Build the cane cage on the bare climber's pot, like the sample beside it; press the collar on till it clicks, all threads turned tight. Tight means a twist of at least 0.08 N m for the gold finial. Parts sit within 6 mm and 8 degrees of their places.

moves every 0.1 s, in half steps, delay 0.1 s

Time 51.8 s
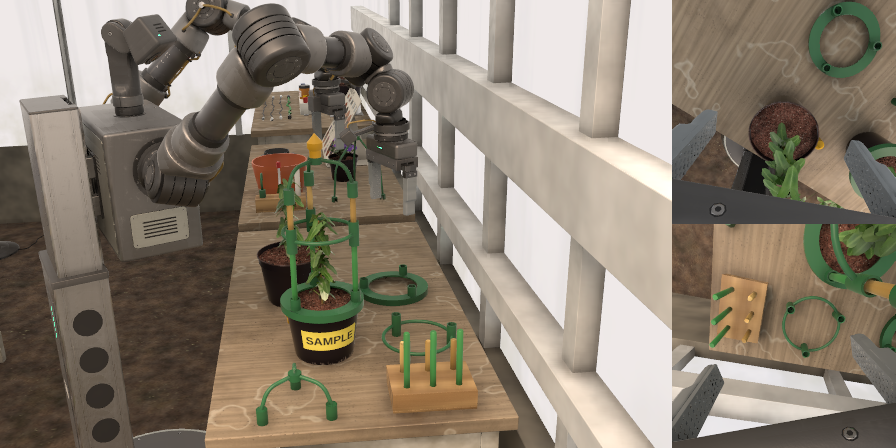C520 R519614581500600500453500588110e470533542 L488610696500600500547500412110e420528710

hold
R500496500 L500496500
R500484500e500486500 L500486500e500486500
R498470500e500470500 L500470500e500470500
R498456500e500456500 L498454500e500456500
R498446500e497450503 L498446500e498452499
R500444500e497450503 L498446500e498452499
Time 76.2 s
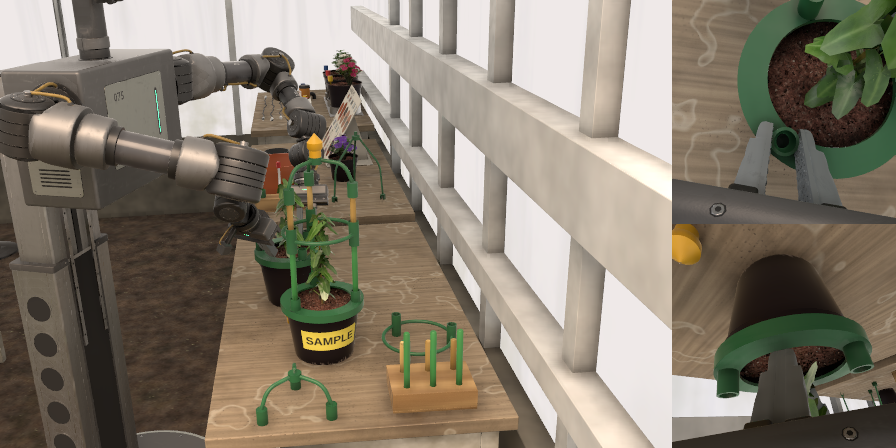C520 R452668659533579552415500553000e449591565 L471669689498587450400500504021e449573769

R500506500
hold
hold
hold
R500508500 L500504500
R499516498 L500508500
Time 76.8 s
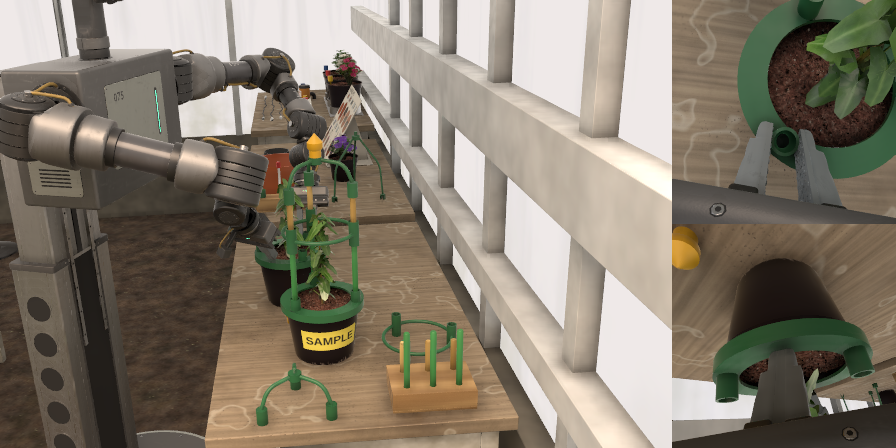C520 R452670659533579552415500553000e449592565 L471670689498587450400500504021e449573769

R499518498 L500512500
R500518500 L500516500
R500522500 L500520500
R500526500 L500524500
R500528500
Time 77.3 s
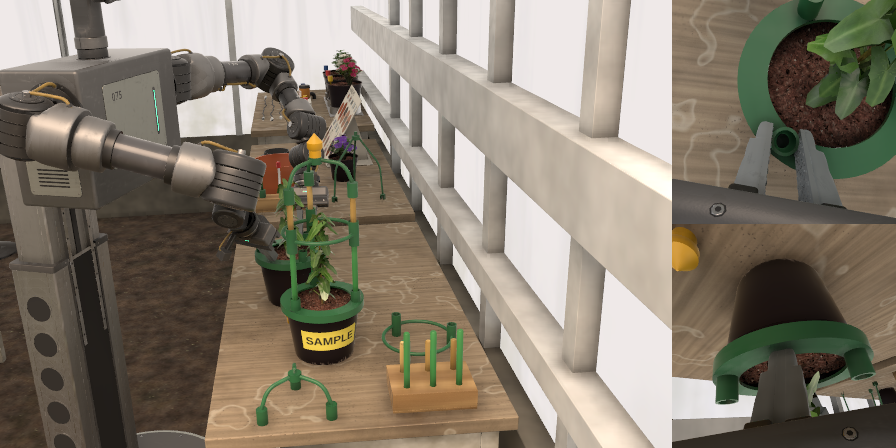C520 R452670659534578553416501554000e448594564 L471670688498586450400500504021e450574768

hold
R500518500 L500518500
R500508500 L500512500
R500494500e506482508 L500506500
R500482500 L498500501
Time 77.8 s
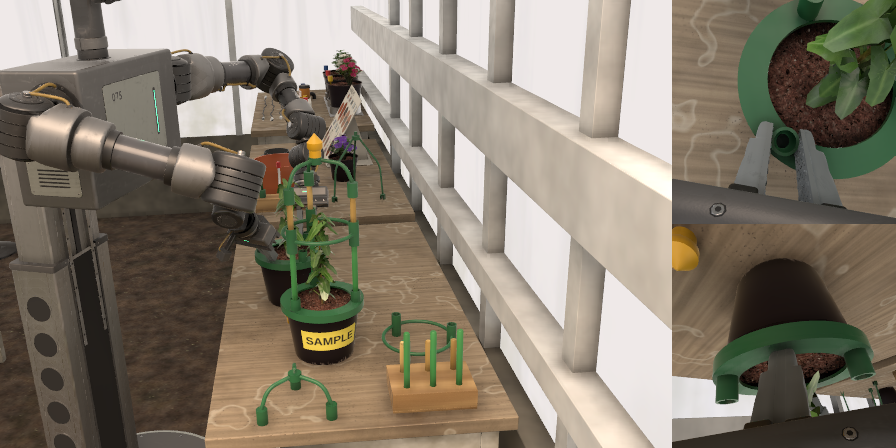C520 R452670659534578553416501554000e448594564 L471670688498586450400501504021e449574769

R500474500 L500496500
R500476500 L500492500
hold
R499494498 L500492500
hold
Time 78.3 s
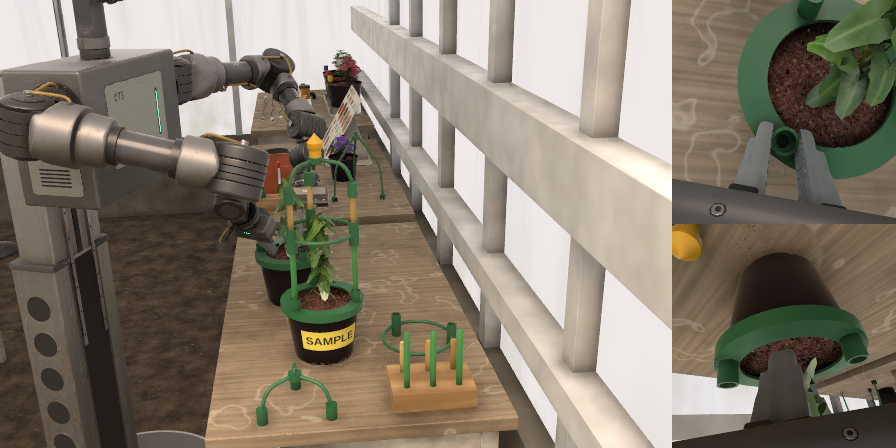C520 R453666659533579552415500553000e449590565 L472670689498587450400500504021e449573769

hold
R498500501
hold
L499500498
L499502498498500501519
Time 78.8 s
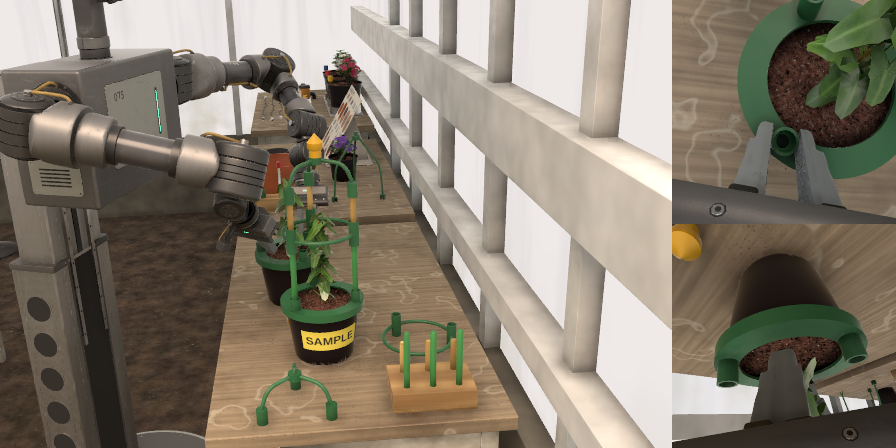C520 R452666659533579552415500553000e449590565 L472669689498587451400500504021e449573769

L497504499
L497504499
hold
hold
hold
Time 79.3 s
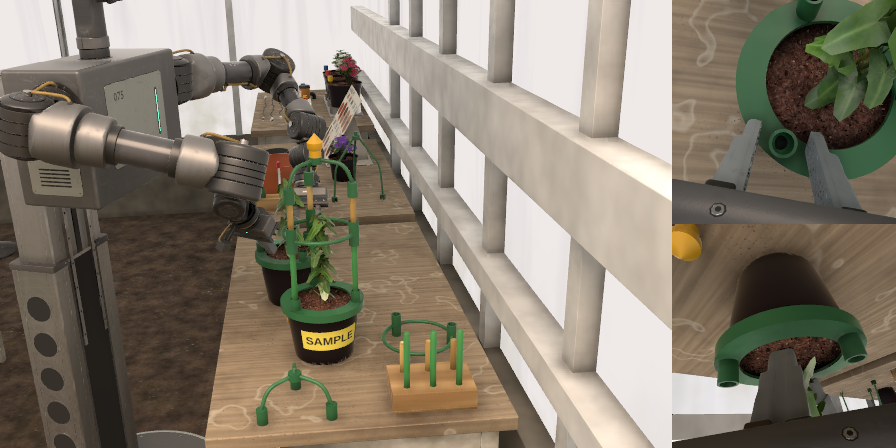C520 R452666659533579552415500553000e449590565 L471670688498587450400500504040e449574769

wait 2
R499496498 L500496500
R500484500e500482500 L500484500e496488502
R500466500e500464500 L500466500e498470501
R500450500e500448500 L500452500e498454501
R497444499e502446499 L500444500e498448501
R499442498e502444499 L500440500e497448503
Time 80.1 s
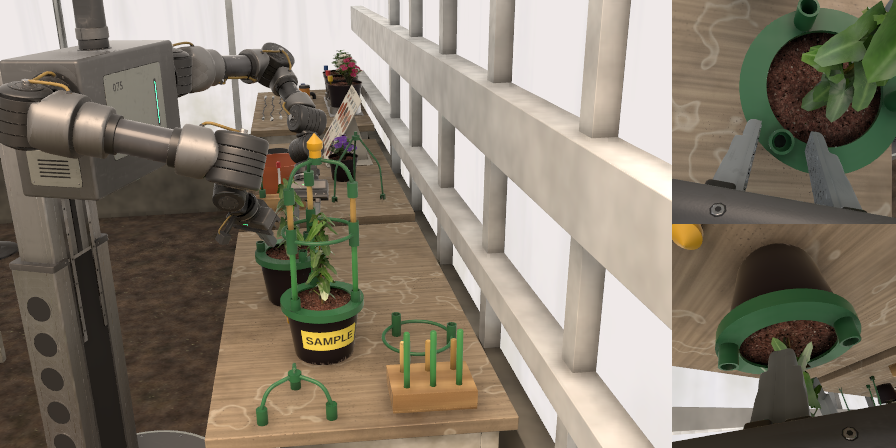C520 R452660659533579552415500553000e449583565 L472664689498587450400500504040e449568769

R500446500e502448499 L500446500e498450501
R500456500e500456500 L498456501e502454499
R500472500e498468501 L497472499e505462496
R500488500
hold
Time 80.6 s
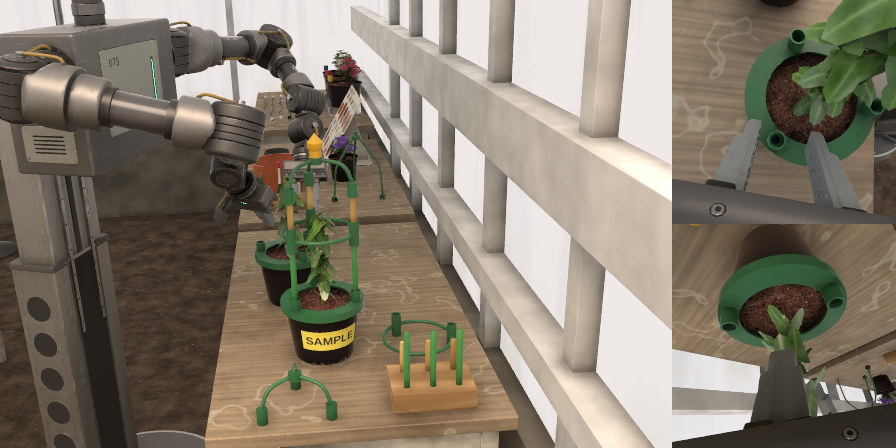C520 R452648659533579552415500553000e450571565 L471652689498587450400500504040e449556769

hold
hold
hold
R492500475
R485502448498502501500
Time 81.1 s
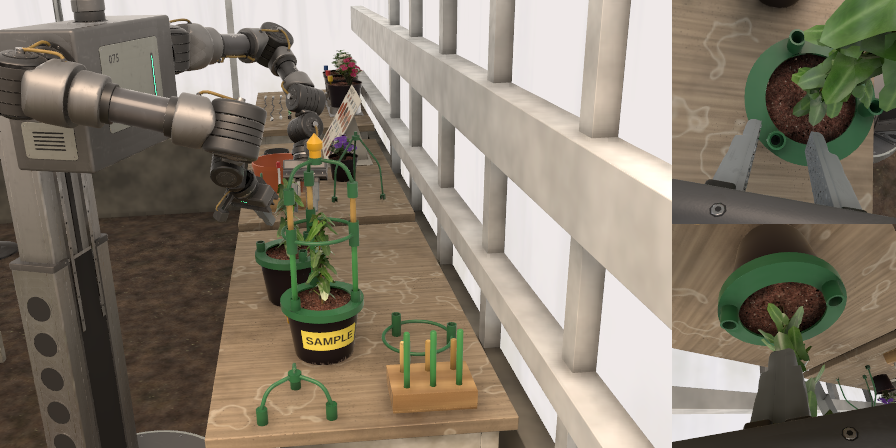C520 R452648659533579552415500553000e449571565 L471652689498587450400500504040e449556769

R479504416497506503500e495494435
R474506398495508504500e492492423
R471506387495508504500e487492406
R470506385495508504500e479498401 L500500500
R470506385495508504500e473496397
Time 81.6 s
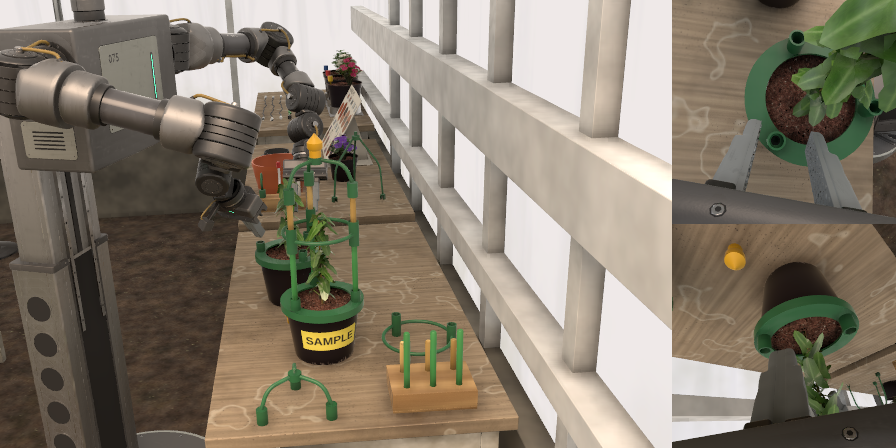C520 R447649639533581548418500557000e448570548 L471652689498587450400500504040e449556769

R469506387495508504500e467496397
R471506387495508504500e455498391
R471506387496508506500e443500387
R470508385496508506500e431500384
R473508386495508504500e421500385
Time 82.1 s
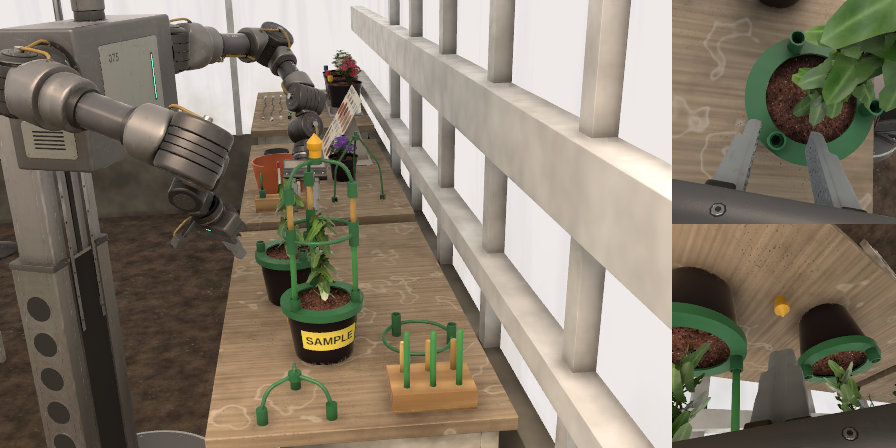C520 R440650610534584543422499563000e437570521 L472652689498587450400500504040e449556769

R476506382495508504500e408492386
R479506385495508504500e400490392
R483506384495508504500e391484398
R485506383495508504500e390476411
R489506383495508504500e394468425
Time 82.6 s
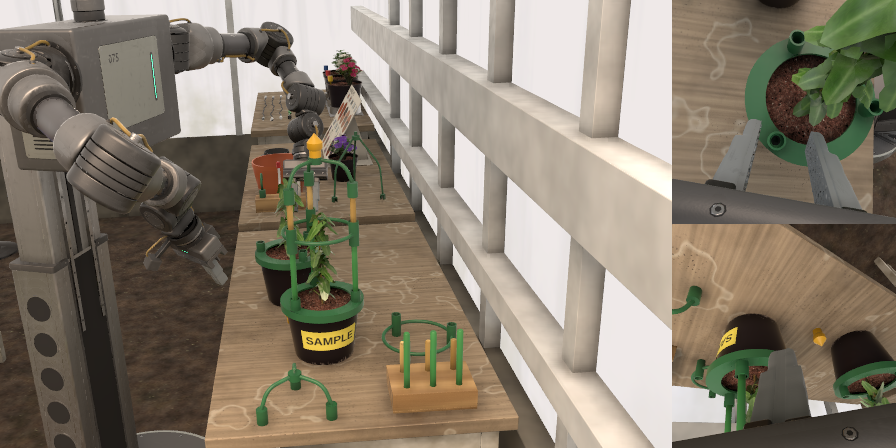C520 R434652581533587537427498568000e414568493 L471652689498587450400500504040e449556769

R493506382495508504500e394466437
R495506383495508504500e396468445
R497506382495508504500e402468456
R501506381495508504500e407476467
R504506384495508504500e412488475
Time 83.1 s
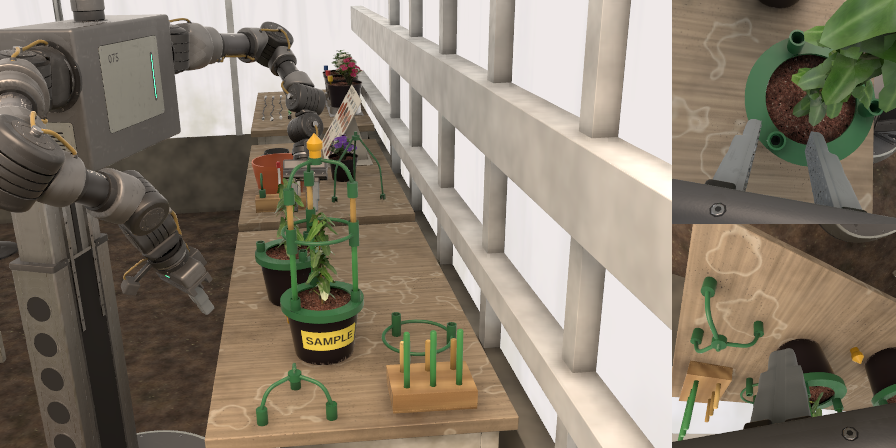C520 R432653551532589532432499573000e387560478 L471652689498587450400500504040e449556769

R506506383495508504500e426488483
R508506382495510504500e441484487
R511506383495510504500e458480491
R509506384495508504500
R509506384495508504500
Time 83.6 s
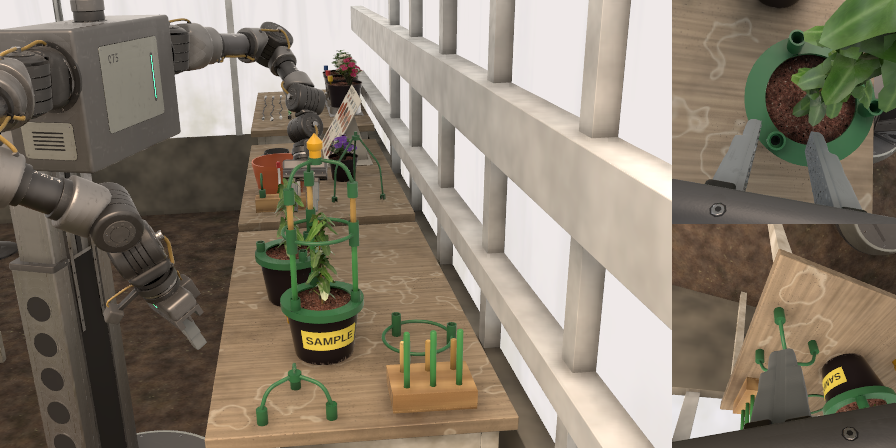C520 R433655521531591526438499578000e369556473 L471652689498587450400500504040e449556769

R509506384495508504500
R509506384495508504500
R508504389495508504500
R507504411495506504500
R505502438497504503500
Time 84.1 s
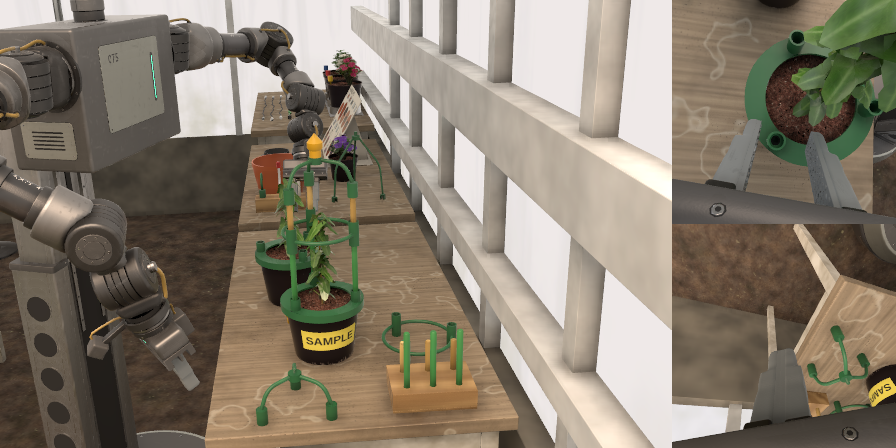C520 R435656492530593521443499582000e365554473 L471652688498587450400500504040e449556769

R503500466
R501500487498502501500
hold
hold
hold
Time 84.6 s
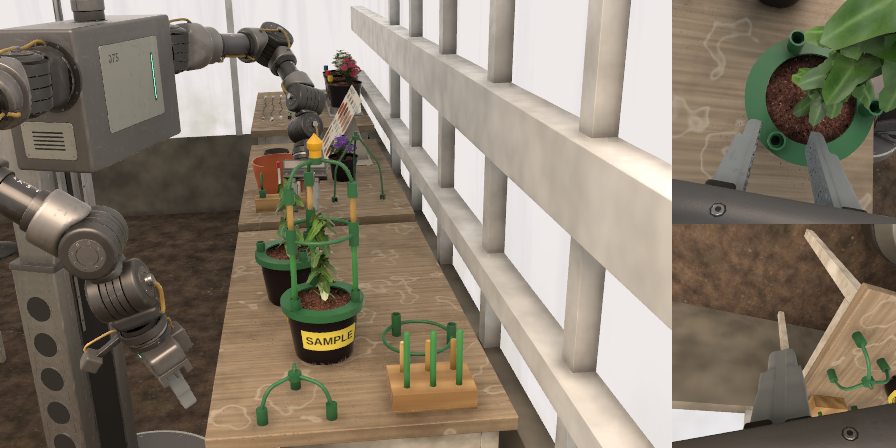C520 R436656483528594519445500583000e366554473 L471652689498587450400500504040e449556769

B500500502
B501500510
B502500522
R503498503 L499500503 B504500535
B505500546
